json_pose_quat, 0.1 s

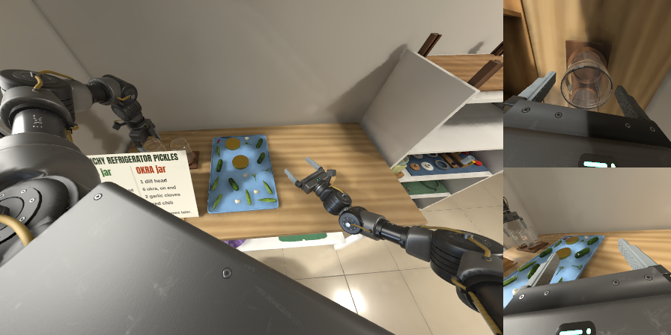R 598 42 141, 53 85 -6, 85 -53 0, 110. L 419 709 131, 0 0 -100, 93 37 0, 110. Base. Head 26 53. Camera 116 32 720, 54 26 -80, 43 -90 0
{"right": {"position": [0.598, 0.042, 0.141], "rotation": [0.332, -0.635, -0.353, -0.602], "gripper": 0.110}, "left": {"position": [0.419, 0.709, 0.131], "rotation": [0.000, -0.561, -0.828, 0.002], "gripper": 0.110}, "base": [0.000, 0.000, 0.000], "head": [0.449, 0.934]}

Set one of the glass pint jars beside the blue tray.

{"right": {"position": [0.598, 0.042, 0.140]}, "left": {"position": [0.419, 0.708, 0.126], "rotation": [-0.001, -0.561, -0.828, 0.002], "gripper": 0.070}}
